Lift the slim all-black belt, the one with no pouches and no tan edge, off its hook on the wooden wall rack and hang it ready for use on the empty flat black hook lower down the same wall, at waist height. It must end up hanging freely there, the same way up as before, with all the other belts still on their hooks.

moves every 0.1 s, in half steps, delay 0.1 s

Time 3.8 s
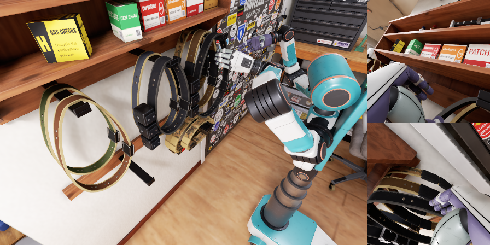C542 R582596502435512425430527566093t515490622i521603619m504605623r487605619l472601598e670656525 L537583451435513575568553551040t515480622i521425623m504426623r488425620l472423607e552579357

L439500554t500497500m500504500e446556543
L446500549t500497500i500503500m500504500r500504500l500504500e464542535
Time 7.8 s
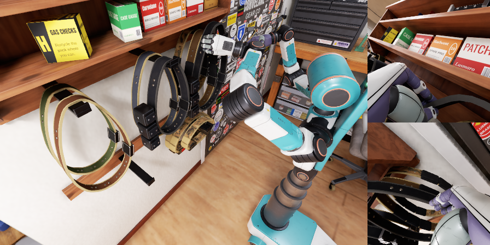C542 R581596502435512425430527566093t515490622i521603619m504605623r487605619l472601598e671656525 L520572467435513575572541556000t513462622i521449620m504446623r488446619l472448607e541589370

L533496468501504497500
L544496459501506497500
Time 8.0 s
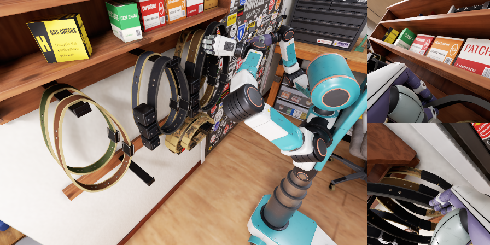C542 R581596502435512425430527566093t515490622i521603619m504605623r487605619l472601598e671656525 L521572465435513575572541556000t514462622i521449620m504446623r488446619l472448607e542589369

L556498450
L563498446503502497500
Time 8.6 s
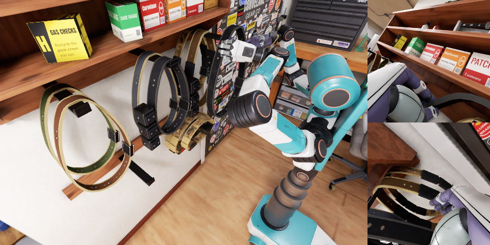C542 R581596502435512425430527566093t515490622i521603619m504605623r487605619l472601598e670656525 L538573449438514577574541553000t514462622i521449620m506446623r487446619l472448606e543588358

L463528433
L445534425
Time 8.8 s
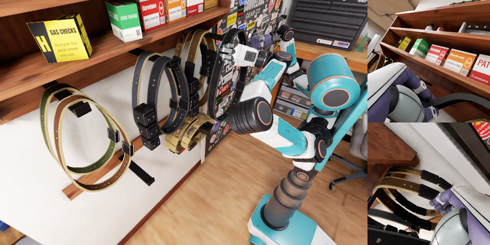C542 R581596502435512425430527566093t515490622i521603619m504605623r487605619l472601598e670656525 L537575443438514577574541553000t514462622i521449620m506446623r487446619l472448606e542590352

L435538420
L435538420
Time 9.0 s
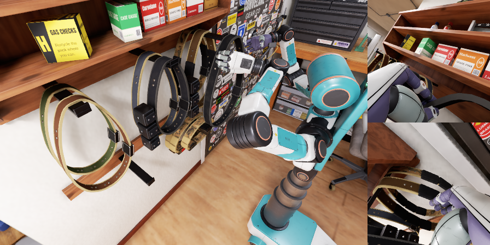C542 R581596502435512425430527566093t515490622i521603619m504605623r487605619l472601598e670656525 L531579435438514577574541553000t514462622i521449620m506446623r487446619l473448607e540597342

L435538422
L434538423
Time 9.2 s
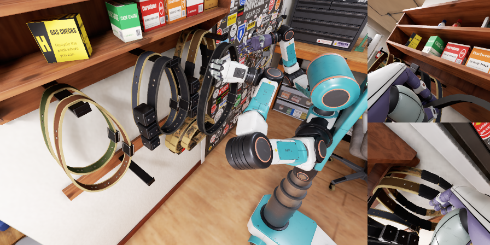C542 R581596502435512425430527566093t515490622i521603619m504605623r487605619l472601598e670656525 L524583426438514577574541553000t514462622i521449620m506446623r487446619l473448607e540606331

L433540421
L433540421
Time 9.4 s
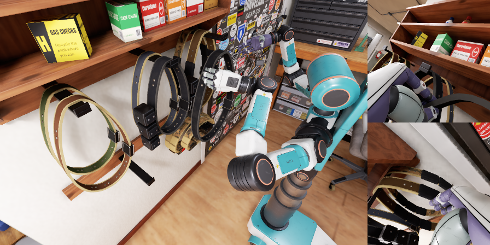C542 R581596502435512425430527566093t515490622i521603619m504605623r487605619l472601598e670656525 L516588418438514577574541553000t514462622i521449620m506446623r487446619l473448607e541617321

L435542422
L436544424
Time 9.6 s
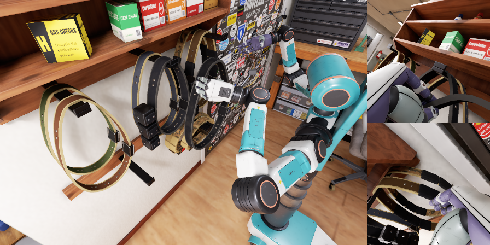C542 R581596502435512425430527566093t515490622i521603619m504605623r487605619l472601598e670656525 L509592410438514577574541553000t514462622i521449620m506446623r487446619l473448607e544628312

L437546426t511462475i498514493r502507497l500502500e549590444
L439552425e557580452
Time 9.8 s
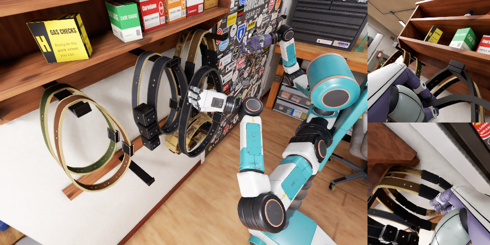C542 R581596502435512425430527566093t515490622i521603619m504605623r487605619l472601598e670656525 L502597401438514577575541553000t514462622i521449620m506446623r487446619l473448607e549639305

L444556427e559572458
L443562432e559564464
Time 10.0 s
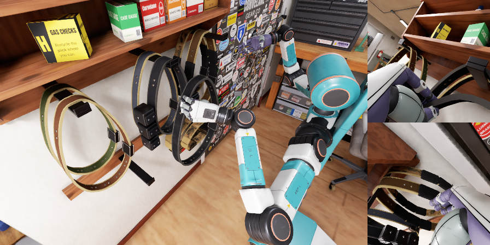C542 R582596502435512425430527566093t515490622i521603619m504605623r487605619l472601598e671656525 L495603394438514577575541553000t515462622i523449620m506446623r488446619l473448607e555648300

R498500501 L445568436e557556471
L448576439e555550476
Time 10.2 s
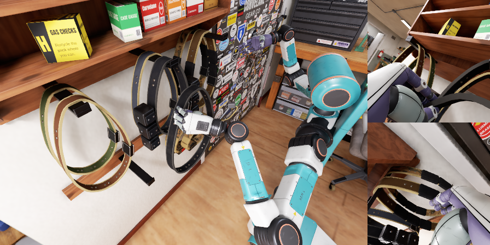C542 R582596502435512425430527566093t515490622i521603619m504605623r487605619l472601598e671656524 L490608388438514577575541553000t515462622i524449620m506446623r488446619l473448607e561655296

L454580443e551546482
L459584450e545542489
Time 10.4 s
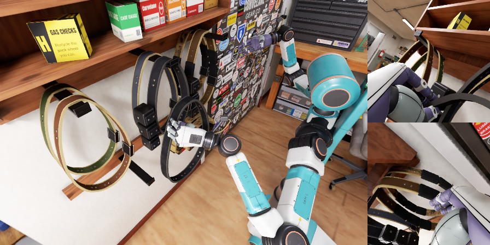C542 R581596502435512425430527566093t515490622i521603619m504605623r487605619l472601598e671656524 L482619379438514577574541553000t515462622i524449620m506446623r488446619l473448607e568661293

L461590455e537544496
R502498499 L464592458e534546500
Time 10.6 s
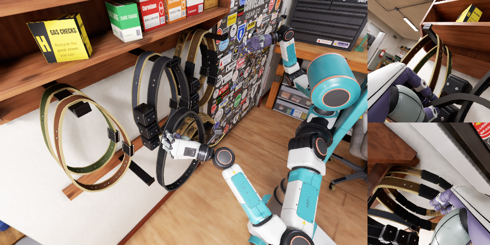C542 R581596502435512425430527566093t515490622i521603619m504605623r487605619l472601598e671656525 L478628374438514577574541553000t515462622i524449620m506446623r488446619l473448607e573666292

L468594461e530550505
L471596464e527556513
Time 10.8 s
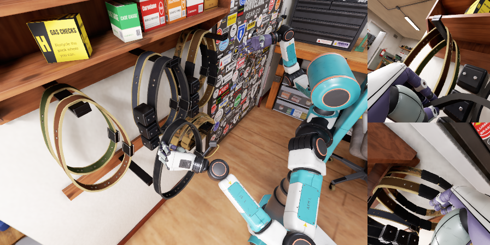C542 R581596502435512425430527566093t515490622i521603619m504605623r487605619l472601598e671656525 L474636370438514577574541553000t515462622i524449620m506446623r488446619l473448607e577671292

L471596464t511462475l501503499e523560521
L468596463e521562526
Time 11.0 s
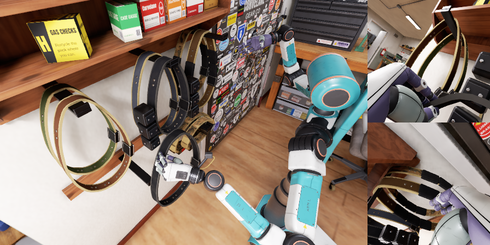C542 R581596502435512425430527566093t515490622i521603619m504605623r487605619l472601598e671656525 L470649365438514577574541553000t515462622i524449620m506446623r488446619l473448607e580677293

L468596463e516560530
L468596463e511560534
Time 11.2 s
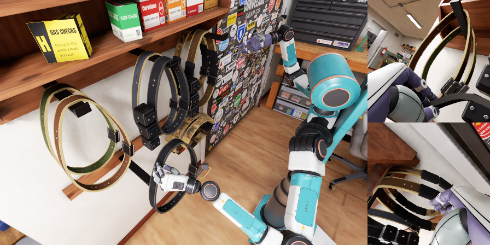C542 R581596502435512425430527566093t515490622i521603619m504605623r487605619l472601598e671656525 L467660361438514577574541553000t516462622i524449620m506446623r488446619l473448606e582684296

L466596462e507558540
L466596462e500552545
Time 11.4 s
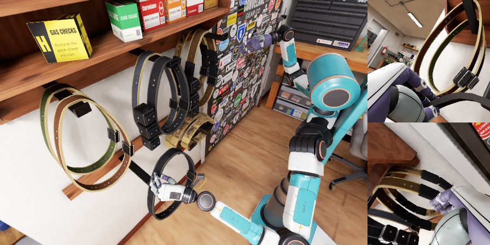C542 R581596502435512425430527566093t515490622i521603619m504605623r487605619l472601598e671656525 L463671357438514577575541553000t516462622i524449620m506446623r488446619l473449606e583691300

L466594462
L466592462
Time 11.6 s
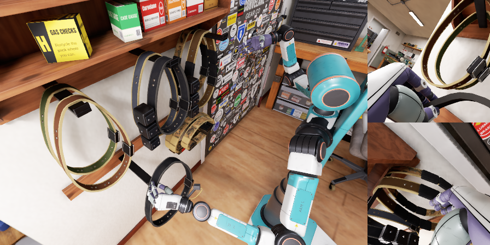C542 R581596502435512425430527566093t515490622i521603619m504605623r487605619l472601598e671656525 L459682353438514577575541553000t516462622i524449620m506446623r488446619l473449606e583697306

L469582465
L473568470e479528540
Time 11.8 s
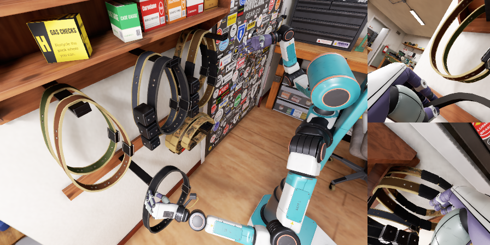C542 R581596502435512425430527566093t515490622i521603619m504605623r487605619l472601598e671656525 L455692349438514577575541553000t516462622i524449620m506446623r488446619l473449606e582702311

L481546478e482518531
L489526487e489506515
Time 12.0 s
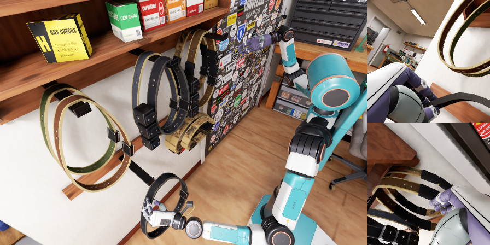C542 R581596502435512425430527566093t515490622i521603619m504605623r487605619l472601598e671656525 L452700345438514577575541553000t516462622i524449620m506446623r488446619l473449606e580705315

L496508495e495500504
L498502501e498500501
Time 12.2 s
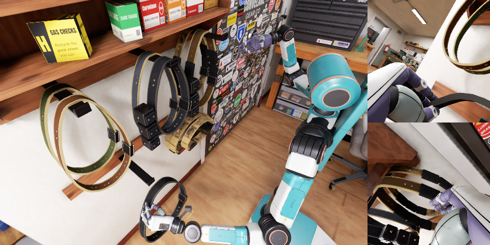C542 R581596502435512425430527566093t515490622i521603619m504605623r487605619l472601598e671656525 L451704344438514577574541553000t516462622i524449620m506446623r488446619l473449606e579706317

Le499498498
Lt512461475i496515493r501508496
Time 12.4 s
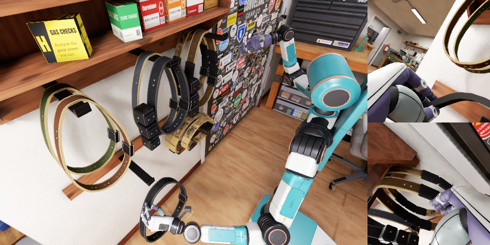C542 R581596502435512425430527566093t515490622i521603619m504605623r487605619l472601598e671656525 L450704344438514577575541553000t516462622i524449620m506446623r488446619l473449606e578706318

L502496499
hold
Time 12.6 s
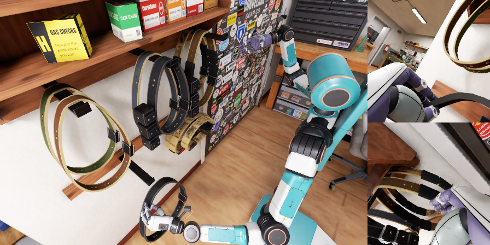C542 R581596502435512425430527566093t515490622i521603619m504605623r487605619l472601598e671656525 L450704344438514577575541553000t516462622i524449620m506446623r488446619l473449606e578706318

L498496501i499514494r500507497l501502500
L491496505
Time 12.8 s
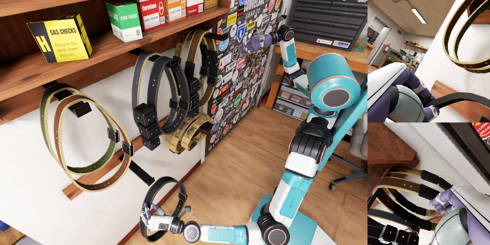C542 R581596502435512425430527566093t515490622i521603619m504605623r487605619l472601598e671656525 L450704344438514577575541553000t516462622i519448620m506446623r489447618l473449606e578706318

L479494517
L465492531501502497500i494516493m499512494l500501500
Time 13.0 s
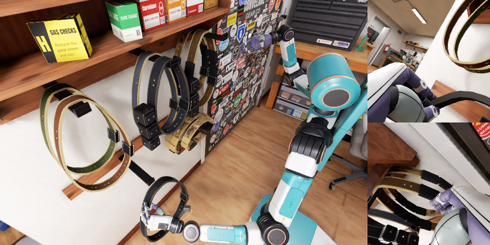C542 R581596502435512425430527566093t515490622i521603619m504605623r487605619l472601598e671656525 L449704345438514577575541553000t517462622i526449620m506446623r488447618l474449606e577706319

L453492540
L448496544
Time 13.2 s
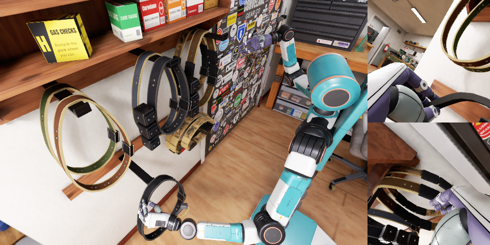C542 R581596502435512425430527566093t515490622i521603619m504605623r487605619l472601598e671656525 L445704348438514578575541552000t517463622i526450620m505446623r488446619l474449606e573705320

L451496545500500500500t512461474i497514494m501510495
L454496542
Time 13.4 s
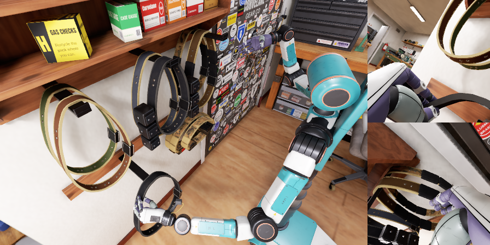C542 R581596502435512425430527566093t515490622i521603619m504605623r487605619l472601598e671656525 L440703353439514578575541552000t515463622i521449620m503446623r488446619l473449606e567705324

L460498535
L467502530
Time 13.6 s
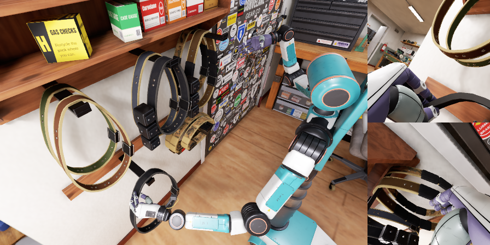C542 R581596502435512425430527566093t515490622i521603619m504605623r487605619l472601598e671656525 L434703358439514578575541551000t515463622i522449620m505446623r488446619l473449606e562704329

L477512524i498513494m500511494
L485524517
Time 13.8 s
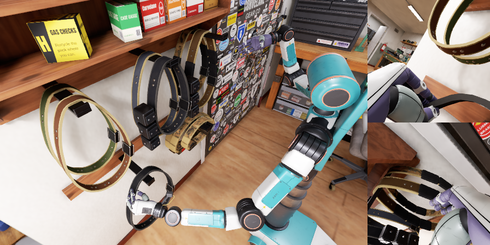C542 R581596502435512425430527566093t515490622i521603619m504605623r487605619l472601598e671656525 L430704361439514578575542552000t515463622i522450620m505446623r488446619l473449606e558703333

L492528512
L498528507i501513495l500501500
